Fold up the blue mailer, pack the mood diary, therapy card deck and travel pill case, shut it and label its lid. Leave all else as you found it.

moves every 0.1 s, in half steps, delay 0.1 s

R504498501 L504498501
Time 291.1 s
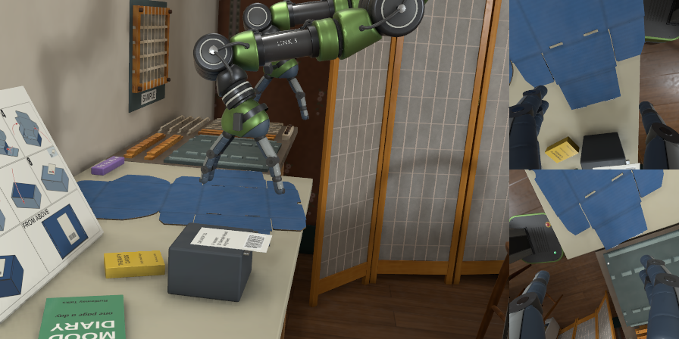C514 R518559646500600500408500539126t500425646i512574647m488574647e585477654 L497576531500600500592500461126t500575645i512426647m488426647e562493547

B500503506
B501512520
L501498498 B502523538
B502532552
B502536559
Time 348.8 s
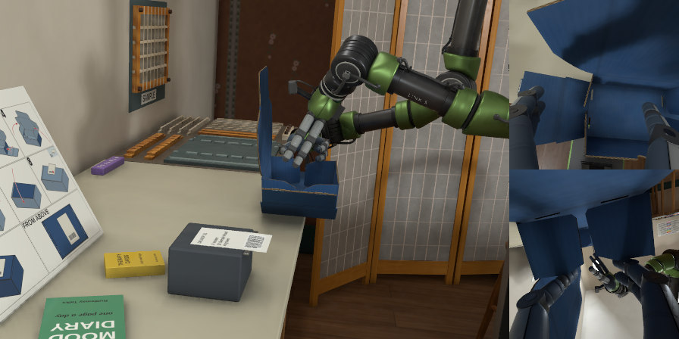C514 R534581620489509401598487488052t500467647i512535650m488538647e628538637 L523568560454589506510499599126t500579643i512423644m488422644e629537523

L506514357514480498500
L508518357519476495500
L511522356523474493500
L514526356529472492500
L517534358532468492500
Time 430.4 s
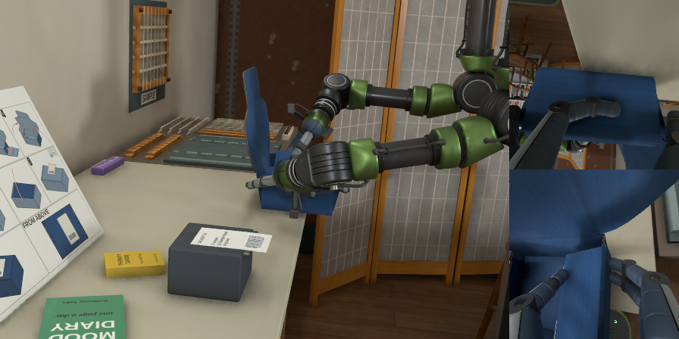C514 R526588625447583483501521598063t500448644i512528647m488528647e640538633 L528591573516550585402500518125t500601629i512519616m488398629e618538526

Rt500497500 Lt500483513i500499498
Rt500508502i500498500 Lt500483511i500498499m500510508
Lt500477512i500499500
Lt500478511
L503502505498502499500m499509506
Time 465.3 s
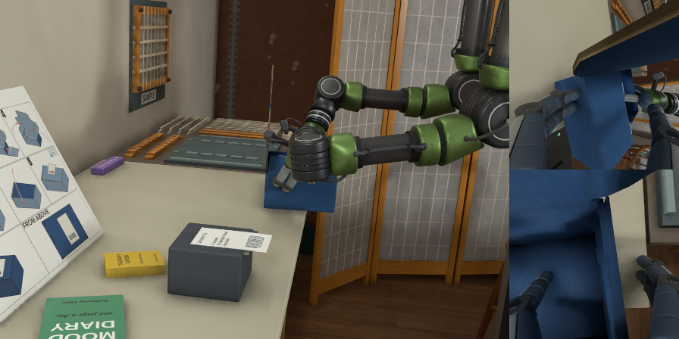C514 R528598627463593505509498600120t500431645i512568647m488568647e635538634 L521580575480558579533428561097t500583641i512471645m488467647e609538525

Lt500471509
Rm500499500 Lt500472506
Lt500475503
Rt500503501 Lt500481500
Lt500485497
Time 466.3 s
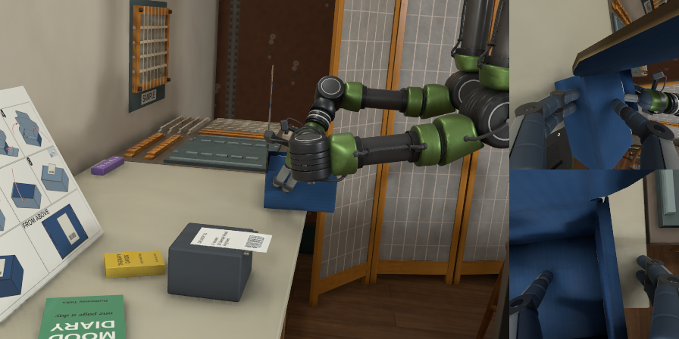C514 R528598627463593505509498600120t500431645i512568647m488568646e635538634 L521580575480558579533429562046t500532646i512471645m488467647e609538525

L499502514476488511500
L499500517467484512500
L499500517463482514500
L499502517462482513500
Rm500500501 L499504514466482511500
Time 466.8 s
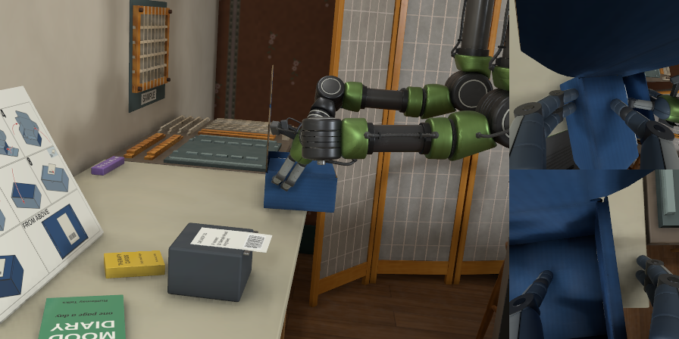C514 R528598627463593505509499600120t500430646i512568647m488568646e635538634 L521581577467572561531447579047t500532646i512470645m488467647e619538526

L497508513467482510500
Rt500502501 L496514512467482510500m500501500
Rt500502500 L495522513465480508500
L495528513464480507500t500499500
L495534513464478507500
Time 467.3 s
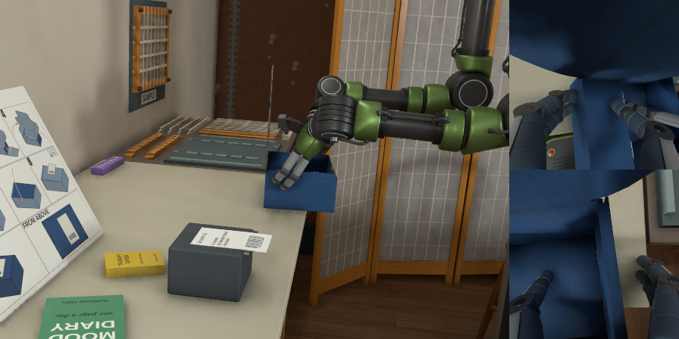C514 R528598627463593505509498600120t500431646i512568647m488568647e635538634 L520584579455581537522470593047t500532646i512469645m488467647e625538523

Rm500500499 L496538512465480508500
L496538512469480511500
L495534509474484510500
L495528509478486508500t500500499m500501499
L498518506485490506500
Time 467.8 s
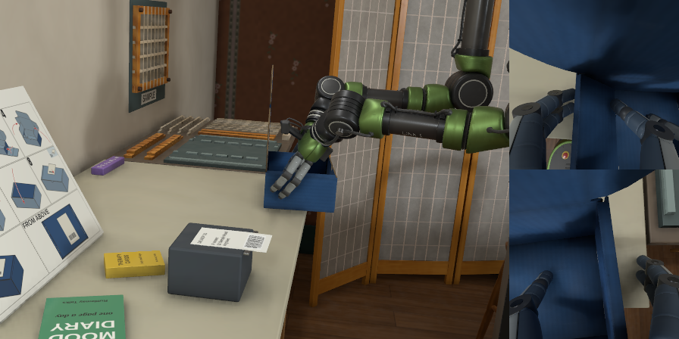C514 R528598627463593505509498600121t500430645i512568647m488568646e635538634 L519591580445583512510492599048t500532645i512468645m488467647e625537521

hold
hold
L500506503
hold
hold
L497508500501498496500t500489498i500508499m500509499
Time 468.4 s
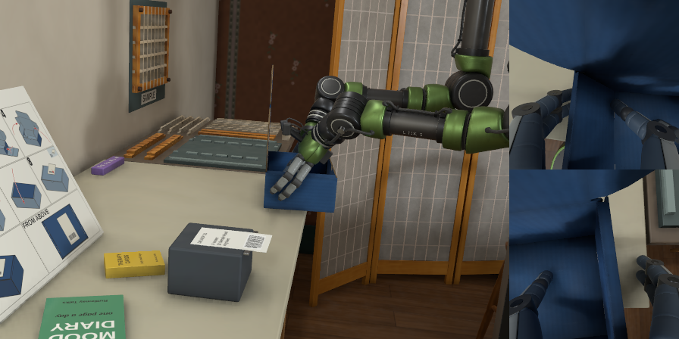C514 R528598627463593505509498600121t500430645i512568647m488568646e635538634 L518591580443582507508496600048t500532645i512467645m488466646e625537520

Rm500500501 L497508498501496496500t500476493i500518497m500519496
L497512495495496496500t500467486i500527492m500528492
L499516492488498499500t500475489i500527492m500527492
Rt500502501 L499520494483500499500t500483493i500530490m500530490
Rt500501501 L501522496478500498500t500492499i500526491m500526491
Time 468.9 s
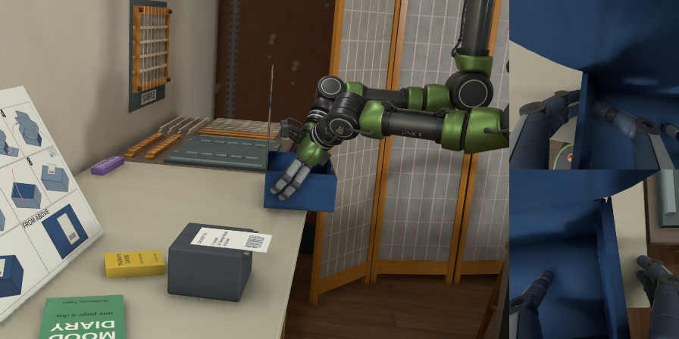C514 R528598627463593505509498600120t500432646i512568647m488569647e635538634 L517593578444583502505502600007t500504635i512481643m488481643e624538520

Rt500500501m500499500 L502522497478500498500i500524492
L502524497481500498500t500489496i500520494m500519494
L502524497t500489495
L502524494
hold
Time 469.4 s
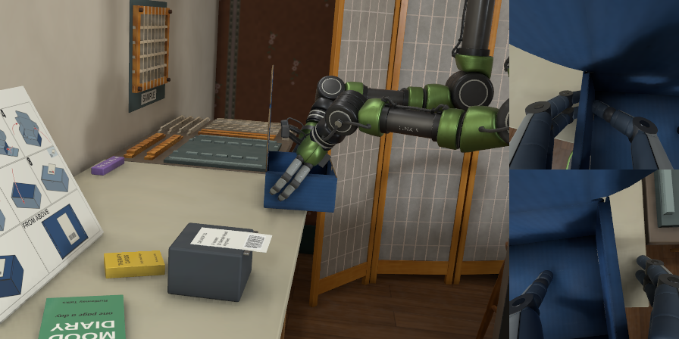C514 R528598628463593505509498600121t500430646i512568647m488568647e635538634 L517593577442581492505513599003t500504637i512483643m488485643e622538521

Rm500500499 L501524493
L502524491509502495500t500486494i500521493m500520493
L501522488522502494500
Rm500501500 L501522488531500493500
L500522487532500495500
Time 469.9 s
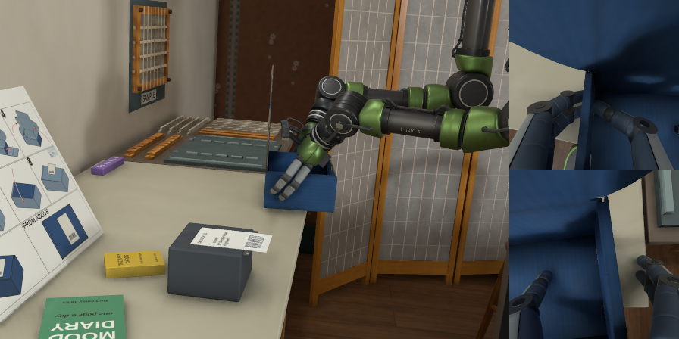C514 R528598628463593505509498600121t500430646i512568647m488568646e635538634 L518593577443582500506504600003t500505638i512485644m488486644e624537520

L500522487529500495500
Rt500503500 L500522490527500495500
L500522490524500496500
L499522492521500496500t500482490
L499522492515500497500
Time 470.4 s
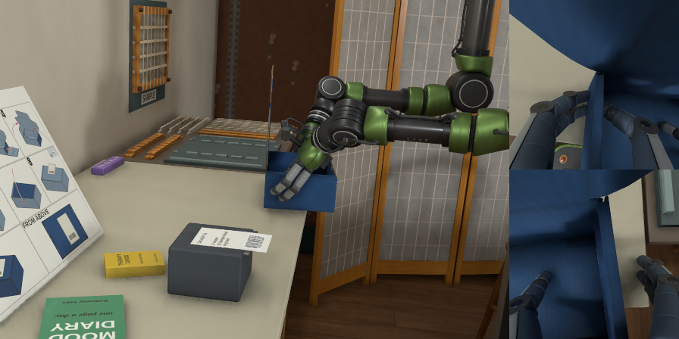C514 R528598628463593505510498600122t500430645i512568647m488569646e635538634 L518593576444581515506486599004t500508640i512488643m488487644e627537521

hold
L499522494504500495500
Rt500503502m500499501
hold
Rt500504502
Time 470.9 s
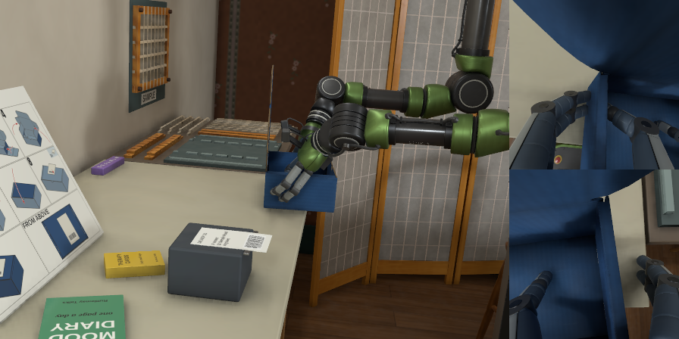C514 R528598628463593505510498600122t500430645i512568647m488569647e635538634 L518593576444581518506483598004t500509640i512489643m488487644e628537521

hold
Rm500498500
L500522497494500498500
L500522503481500498500
L501522506468500498500
L501524506461498498500
L499524504467498497500
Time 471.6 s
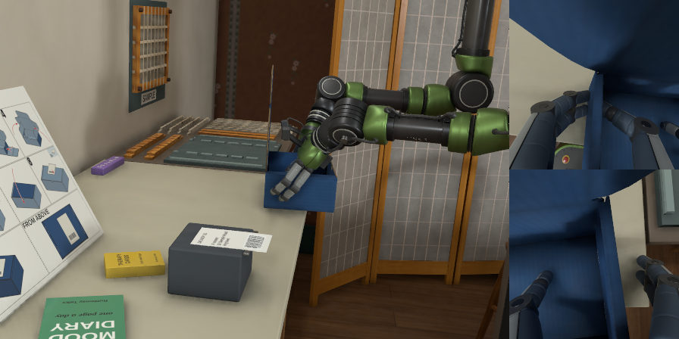C514 R528598627463593505509498600120t500431646i512568647m488568647e635538634 L518593576443582506506497600003t500507639i512487644m488487644e626537520

hold
L500522500491500495500
hold
hold
hold
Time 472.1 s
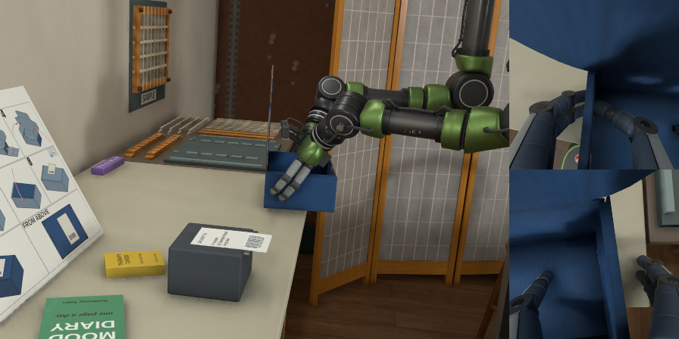C514 R528598627463593505509498600120t500431646i512568647m488568647e635538634 L518593576443582498505506600003t500506638i512486644m488487644e624538520

R503508500t500506500i500496500m500495500 L501518498
R503496500t500512500i500488500m500488500 L500514500
R503470500m500488500 L500510500501500498500
R500442500t500514501i500489500m500488500 L500508503
R498412499t500512500i500489500m500488500
R500400500t500512500i500488500m500488500
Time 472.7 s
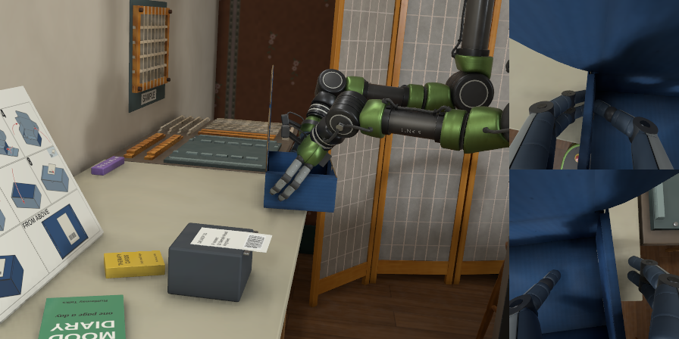C514 R528590627464593508509495599090t500445646i512554647m488553647e636538634 L518593577443582498505506600003t500506639i512486644m488486644e624538520

R500404500t500511500i500489500m500488500 L500508500
R502420501t500503500i500498500m500497500 L500508500501502498500
R498448503t500515498i500489499m500488499 L495508493
R492474504t500501500i500499500m500499500 L487508485
R479490494503502500500t500515498i500488499m500488499 L472508468501502498500
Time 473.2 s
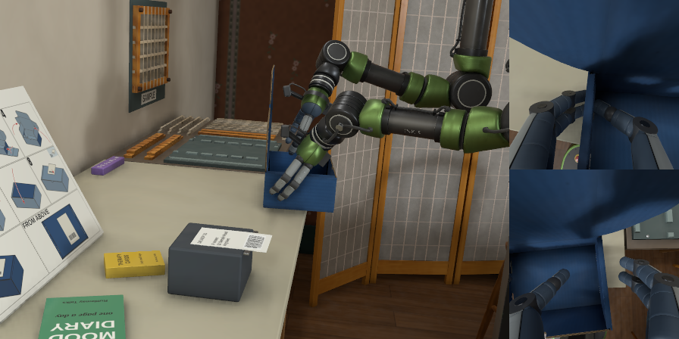C514 R528575628464593508509495599062t500461645i512541646m488539646e634538635 L517593576443582499506506600003t500506639i512486644m488486644e624538520

R468496483t500497500i500500501m500502500 L459508452500504497500
R456496465503504500500t500498500i500500501 L444508436500504497500
R447496454501504498500t500494501i500503500 L432508424498506499500
R442496442501506498500 L423508414500506500500
R435496437501506498500 L418508407500506500500
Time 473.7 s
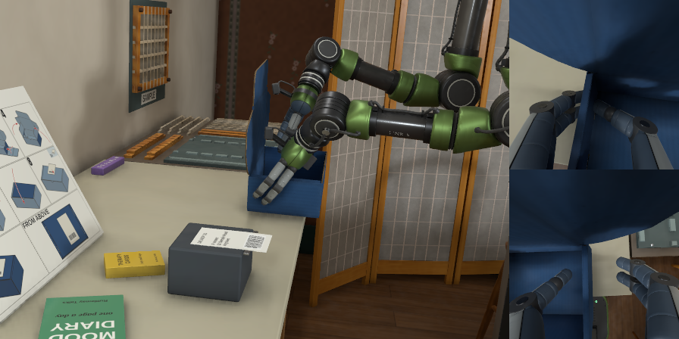C514 R519575621465593510512493599064t500459645i512540647m488540646e625538635 L505593564443582501509506599002t500505638i512486644m488486645e618538525

R433496433502506501500 L416508403501506498500t500485492i500520491m500520491
R433496433502506501500 L414508402500506497500
R437496435502506501500 L417508405500506497500
R441494439501506498500t500504500 L420508407498504499500
R446496442t500507500 L427508415500504500500
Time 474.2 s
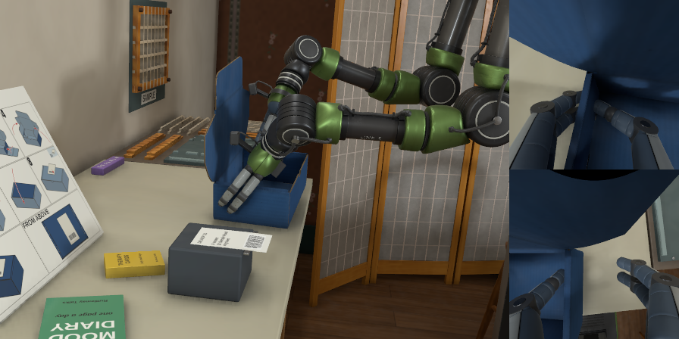C514 R506574609466593513516492598072t500451646i512540646m488541646e613537632 L489593548444583503514505599002t500506638i512487644m488487645e606538526

R452496445500504500500t500511500 L436508422
R462498455t500515499 L450508438498502499500i500517492m500517492
R475496467t500517499 L464508452498502499500
R487498485499502502500t500519499 L479508468
Rt500520499 L489508479
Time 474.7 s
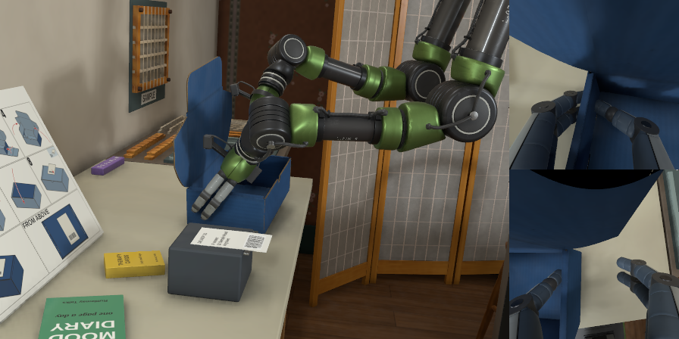C514 R497574597467593514518492598074t500449645i512540646m488541646e602533627 L478593537444582505517505598002t500507639i512488644m488488644e592536524

R501498506t500522498
Rt500523498
Rt500524498
Rt500525498
Rt500526497
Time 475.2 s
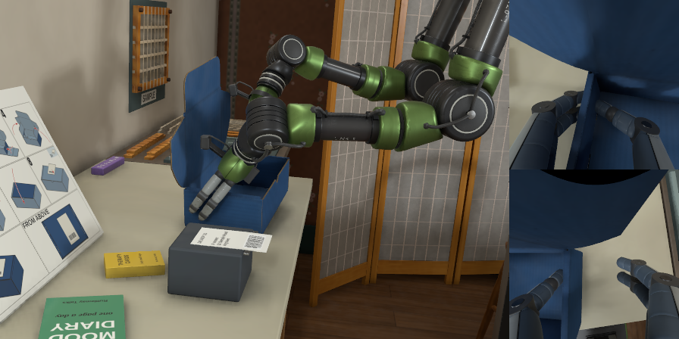C514 R496574597466593514518492598072t500452645i512540646m488541646e601533627 L477593536444583505517505598002t500508639i512488644m488489644e591536524

Rt500527497
R503500510t500527496 L499508489497498500500
R500506500t500528496 L499510489494498501500
R499512492t500528496 L497510490489498501500
R499520492t500527496 L497510490486498502500
R498524493 L497510490485498503500
